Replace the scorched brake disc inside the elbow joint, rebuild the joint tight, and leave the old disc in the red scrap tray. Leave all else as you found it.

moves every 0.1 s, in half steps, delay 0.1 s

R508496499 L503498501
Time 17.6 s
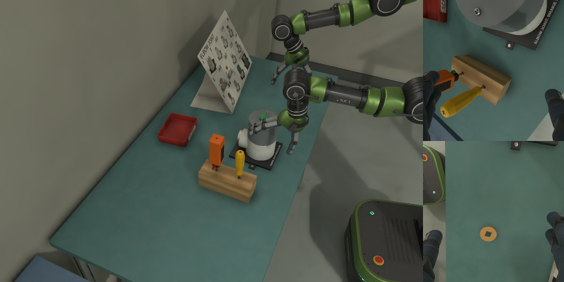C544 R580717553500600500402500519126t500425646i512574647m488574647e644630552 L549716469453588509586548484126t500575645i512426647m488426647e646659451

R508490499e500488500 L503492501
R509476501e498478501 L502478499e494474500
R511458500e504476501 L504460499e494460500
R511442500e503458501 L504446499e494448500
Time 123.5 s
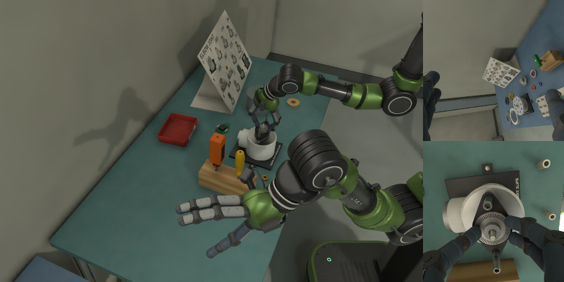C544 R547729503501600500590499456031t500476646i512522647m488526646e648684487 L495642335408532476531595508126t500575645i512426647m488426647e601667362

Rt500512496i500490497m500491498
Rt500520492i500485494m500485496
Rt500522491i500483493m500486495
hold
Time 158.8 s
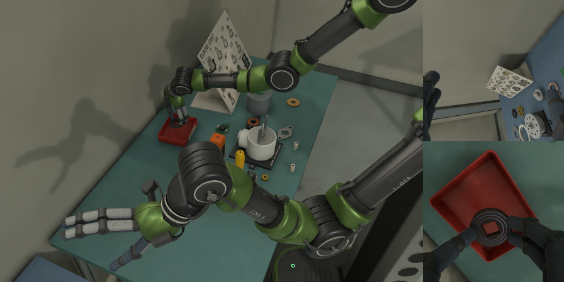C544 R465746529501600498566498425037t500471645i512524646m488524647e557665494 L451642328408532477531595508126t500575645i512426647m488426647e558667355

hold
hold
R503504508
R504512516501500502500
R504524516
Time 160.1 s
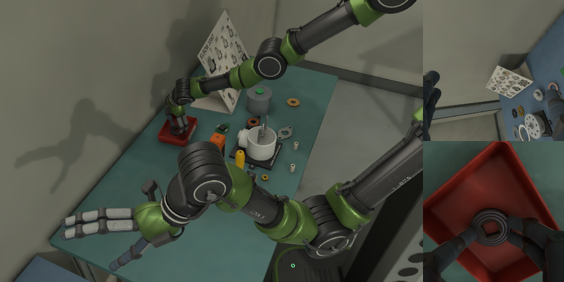C544 R465758531499600499566500425037t500470645i512524646m488524647e547655498 L451642328408532477531595508126t500575645i512426647m488426647e558667355

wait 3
Rt500513496i500489496m500489496
Rt500506499i500497499m500497499
Rt500497501i500507500m500507500
Rt500494501i500510500m500510500
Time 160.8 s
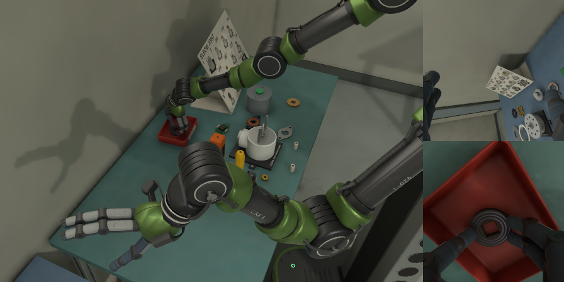C544 R465758531499600499566500425037t500470645i512524646m488524646e547655498 L451642328408532477531595508126t500575645i512426647m488426647e558667355

Rt500493501i500512500m500511500
Rt500493501i500507500m500507500
Rt500494500i500503500m500503500
Rt500495500
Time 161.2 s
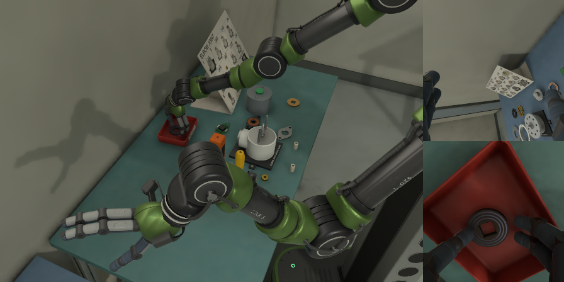C544 R465758531499600499566500425052t500465645i512535646m488534646e547655498 L451642328408532477531595508126t500575645i512426647m488426647e558667355

R504490501
R504472501
R504450501t500499501
R506430498t500502500
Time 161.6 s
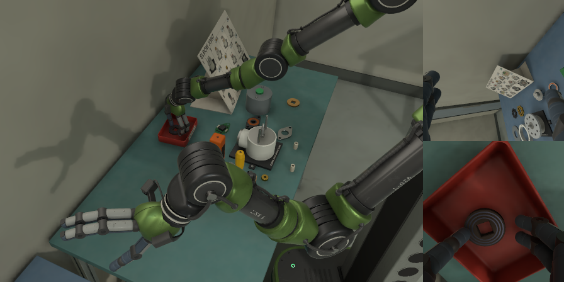C544 R465756531499600499566500425056t500461645i512535646m488535646e552660497 L450642328408532477531595508126t500575645i512426647m488426647e558667355

R506424498t500503500
R504432499
R502450499
R502472499
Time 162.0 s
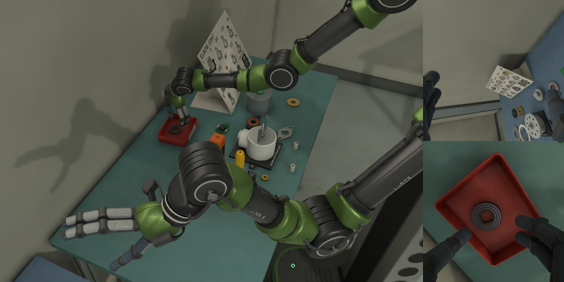C544 R465744531499600499566500425054t500464645i512535646m488535646e558665495 L451641328408532477531595508126t500575645i512426647m488426647e558667355

hold
hold
hold
hold
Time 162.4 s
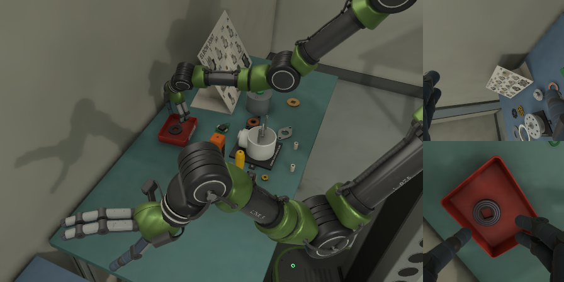C544 R465742531499600499566500425054t500464645i512535646m488535646e558665495 L450642328408532477531595508126t500575645i512426647m488426647e558667355

B496499500
B486498500
B472495500
B458493500
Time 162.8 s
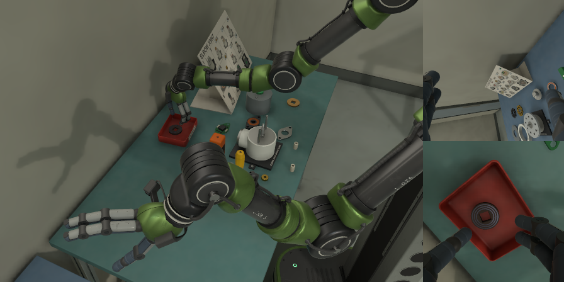C544 R470743532500600499566499425054t500464645i512535646m488535646e565666495 L454643329408532477531595508126t500575645i512426647m488426647e564667356

B448491500
B442490500
B442490500
B447491500
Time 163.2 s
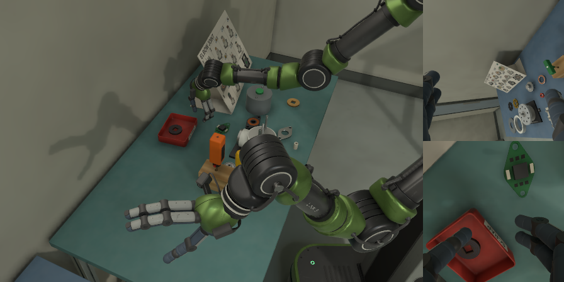C544 R496741536499600499566500425054t500464645i512535646m488535646e589666499 L482641333408531477530595508126t500575645i512426647m488426647e588667360

B456492500
B468494500
B483497500
hold
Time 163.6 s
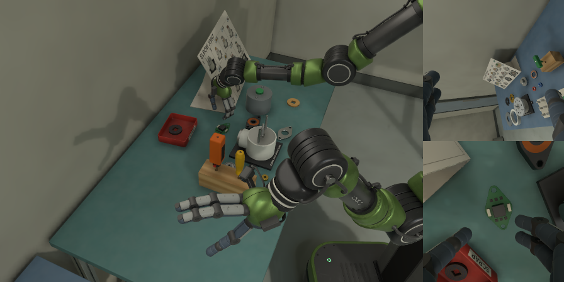C544 R510742538499600499566500425054t500464645i512535646m488535646e602665502 L496641336408531477530595508126t500575645i512426647m488426647e602666362

hold
hold
hold
hold
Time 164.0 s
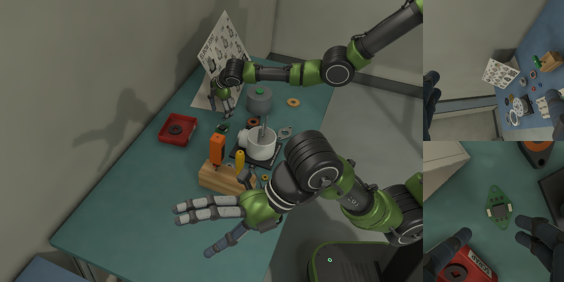C544 R508742538500600499566499425054t500464645i512535646m488535646e602665502 L493642335408532477531595508126t500575645i512426647m488426647e601667362

hold
hold
hold
hold
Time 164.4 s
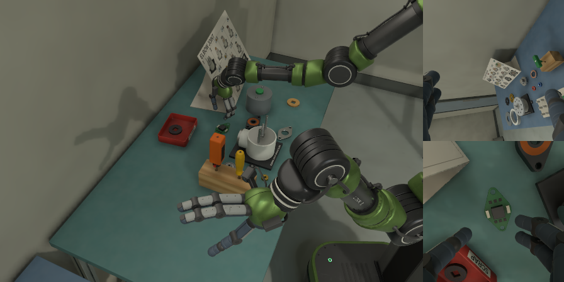C544 R510742538499600499566500425054t500464645i512535646m488535646e603665502 L495641335408531477530595508126t500575645i512426647m488426647e602667362

hold
hold
hold
R519488506500502500500t500502500i500498500m500498500
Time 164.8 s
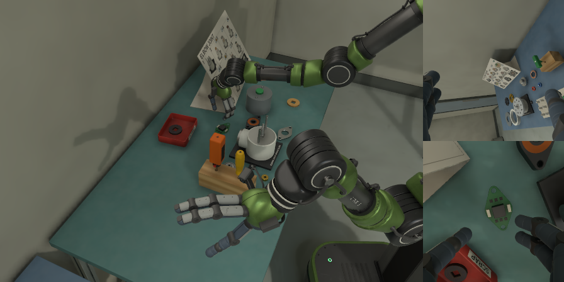C544 R509742538500600499566500425054t500464645i512535646m488535646e603666502 L495642335408532477531595508126t500575645i512426647m488426647e602667362

R535480515500504500500t500505499i500497500m500497500
R559474528500508500500t500502500i500498500m500498500
R579470537500512500500t500507499i500495500m500495500
R599472545500514500500t500499500i500500501m500500501
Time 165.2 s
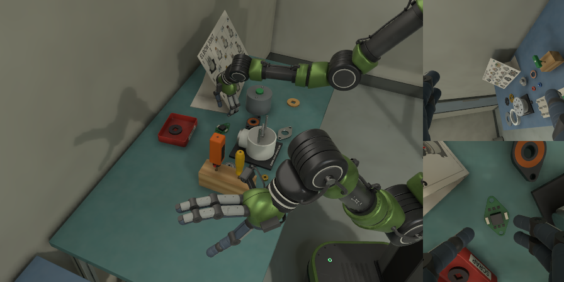C544 R517738542499600499563500422047t500468645i512532646m488532646e611671501 L495642335408532477531595508126t500575645i512426647m488426647e602667362

R612474551500516500500m500501500
R620478555499518498500t500497501i500502500m500502500
R620480556499520498500
R620482556499520498500
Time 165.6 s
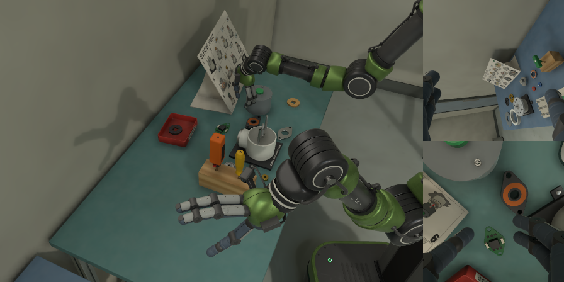C544 R537734551499600499554500416049t500467645i512533647m488533647e626678500 L495642335408532477531595508126t500575645i512426647m488426647e602667362

R620486555499520498500
R620490555499522498500
R620494556499522498500
R620498556499522498500
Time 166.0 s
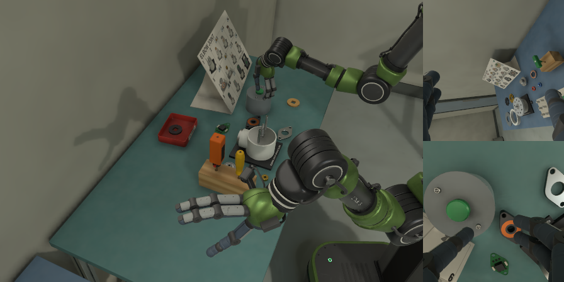C544 R557732561499600498543499410049t500466646i512533646m488533647e638681498 L495642335408532477531595508126t500575645i512426647m488426647e602667362

R620504556499520498500
R620512555501520497500
R617522553501518497500
R609536550501518497500
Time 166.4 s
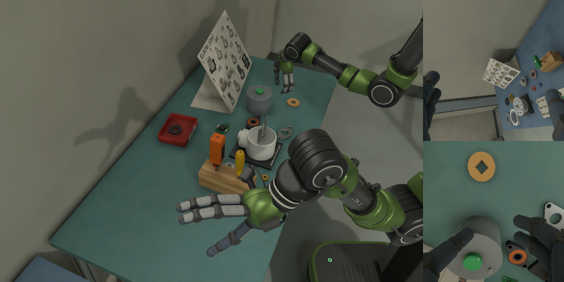C544 R578734571500600498532498405049t500466646i512533646m488533647e646683495 L495642335408532477531595508126t500575645i512426647m488426647e602667362

R597550544499516498500
R571558532500512500500
R545558518502508499500
R522544509502506499500
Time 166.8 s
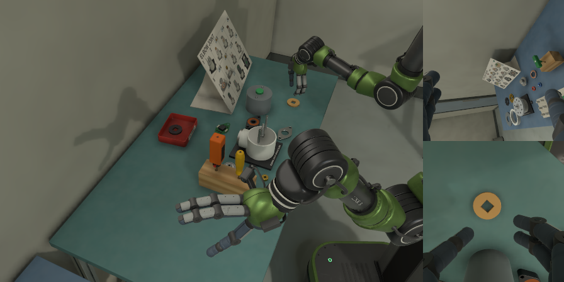C544 R591744577500600498525498403049t500466646i512533646m488533647e650683494 L495642335408532477531595508126t500575645i512426647m488426647e602667362

R510530503
hold
R502506499
hold
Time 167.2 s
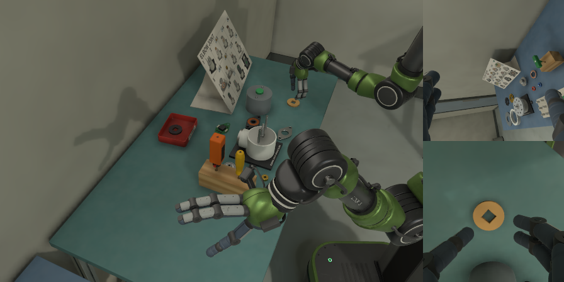C544 R592748577500600498523498403049t500466646i512533646m488533647e650683494 L495642335408532477531595508126t500575645i512426647m488426647e602666362

hold
hold
R501512502
R499528504
R498542507
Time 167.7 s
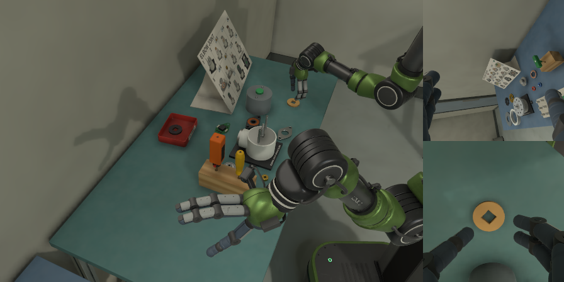C544 R592750578500600498523498403049t500466646i512533646m488533647e650683494 L495642335408532477531595508126t500575645i512426647m488426647e602667362

R499548509500498500500
R500546506
R501538502
R502524499
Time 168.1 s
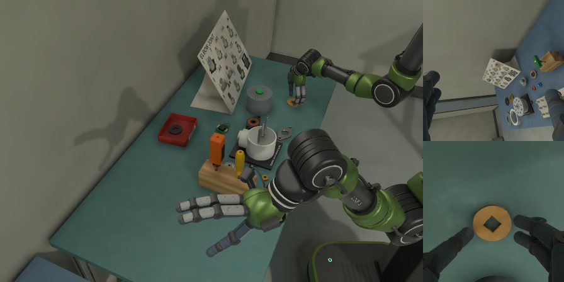C544 R592758579501600498524498403049t500466646i512533646m488533647e648683496 L495642335408532477531595508126t500575645i512426647m488426647e602667362

hold
hold
hold
Rt500504500i500496500m500496500
Rt500505500i500495500m500495500
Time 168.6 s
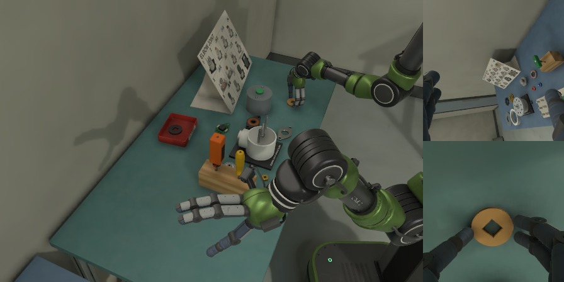C544 R592759579500600498524498403049t500467646i512533646m488533647e648683497 L495642335408532477531595508126t500575645i512426647m488426647e602667362

Rt500505500m500495500
Rt500506500i500495500m500495500
Rt500500499i500495500m500495500
Rt500501500i500499500m500499500
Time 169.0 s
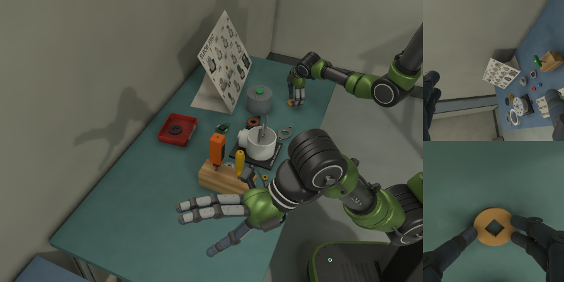C544 R592759579500600498524498403039t500472646i512528647m488528647e648683496 L495642335408532477531595508126t500575645i512426647m488426647e602667362

Rt500507498i500495499m500495499
Rt500515496i500491497m500490497
Rt500519494i500486496m500486496
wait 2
R502496499
R502492499
R501476497
